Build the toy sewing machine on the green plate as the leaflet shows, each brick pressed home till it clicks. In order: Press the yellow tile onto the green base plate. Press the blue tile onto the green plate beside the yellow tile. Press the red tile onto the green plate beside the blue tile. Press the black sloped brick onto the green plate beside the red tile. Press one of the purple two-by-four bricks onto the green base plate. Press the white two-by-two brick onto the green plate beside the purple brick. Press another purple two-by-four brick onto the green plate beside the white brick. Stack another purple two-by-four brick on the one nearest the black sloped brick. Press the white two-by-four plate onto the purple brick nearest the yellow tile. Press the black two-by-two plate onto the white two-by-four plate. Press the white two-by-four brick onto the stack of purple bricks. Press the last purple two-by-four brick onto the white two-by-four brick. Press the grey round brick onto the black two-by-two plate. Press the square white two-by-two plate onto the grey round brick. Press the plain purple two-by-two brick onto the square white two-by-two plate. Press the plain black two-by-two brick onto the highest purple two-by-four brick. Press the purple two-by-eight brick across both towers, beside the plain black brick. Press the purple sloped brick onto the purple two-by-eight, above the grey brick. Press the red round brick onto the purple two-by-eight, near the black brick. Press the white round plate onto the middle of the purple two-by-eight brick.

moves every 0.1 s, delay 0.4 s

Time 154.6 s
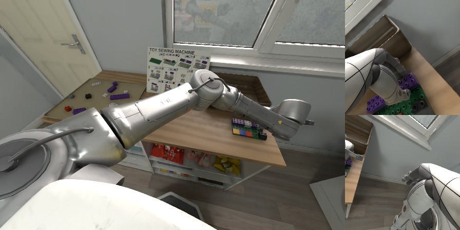C549 R652572276500600500563500578104t509490633i525612635m507613635r489613631e631502171 L621626346499600500475500403030t515474634i525428635m507428634r489453560e526556325 E524548

L450487505500497500500t500502500m500497501r500503507e464484534
L444492505500497500500i500499501r500501506e458488533
L442496505499496501500e457492530
L443497506499496501500r500500503e459494525
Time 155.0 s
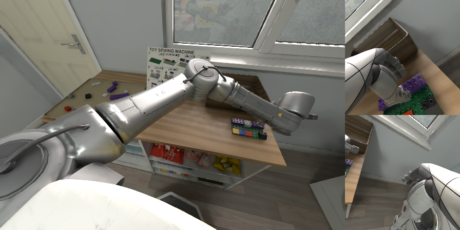C549 R652571276500600500563500578104t509490633i525612635m507613635r489613631e631501171 L615617346500600500476500403039t514478634i525423635m507422634r489455563e522549330 E524548

L443497506499496501500e457495523
L442498506499497501500e455495521
L443497508499497501500e454493518
L443498510500496501500i500499500
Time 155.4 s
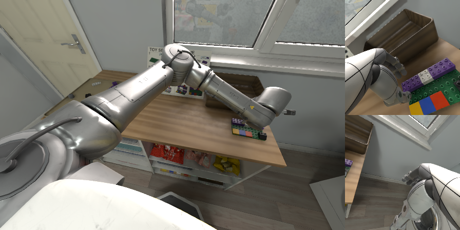C549 R652572276500600500563500578104t509490633i525612635m507613635r489613631e631502171 L593614348501600500481500402042t514479634i525421636m507421635r489456570e504545344 E524548

L443499511500496501500
L443498512499496501500
L443499513499496501500e452494507
L444500514499496501500e449493505
